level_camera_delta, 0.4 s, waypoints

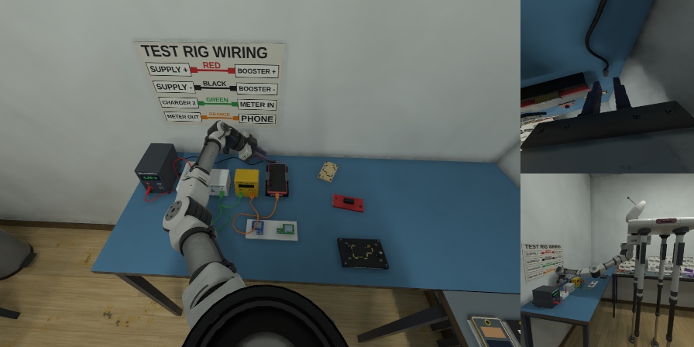R 15 621 670, 72 67 18, -13 -12 98, 22. Base. Camera 666, 0 74 68, 100 0 0

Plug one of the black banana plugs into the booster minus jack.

R530529504
